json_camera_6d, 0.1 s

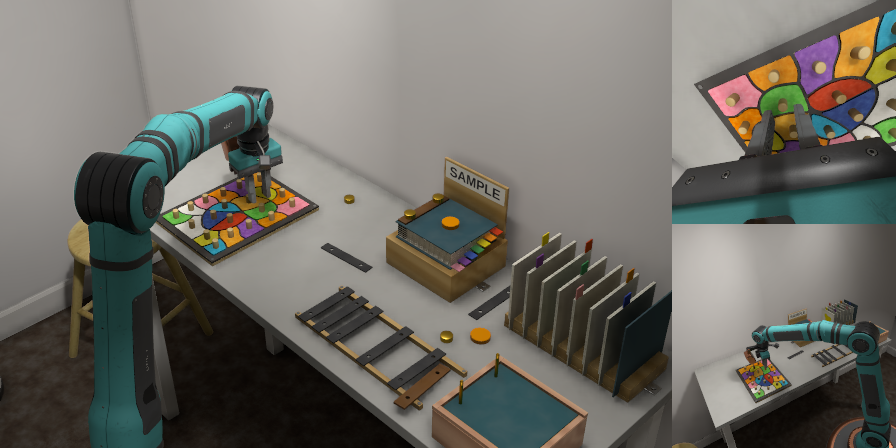R -174 -67 2084, 4 81 58, -84 35 -43, 27. Base. Camera 1212, -4 -81 -58
{"arm": {"position": [-0.174, -0.067, 2.084], "rotation": [0.547, 0.465, -0.696, -0.836, 0.346, -0.426], "gripper": 0.027}, "base": [0.000, 0.000, 0.000]}

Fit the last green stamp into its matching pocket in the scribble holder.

{"arm": {"position": [-0.202, -0.126, 2.044], "rotation": [0.547, 0.466, -0.695, -0.836, 0.346, -0.425], "gripper": 0.027}, "base": [0.000, 0.000, 0.000]}
